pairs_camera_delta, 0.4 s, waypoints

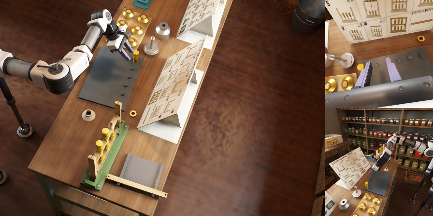R -148 -240 1767, 44 56 70, -28 83 -49, 35. Base. Camera 2404, 12 -48 -87

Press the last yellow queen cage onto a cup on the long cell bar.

position x=+17 y=-45 z=+66 rotation rx=+0.3 ry=+0.0 rz=-1.0
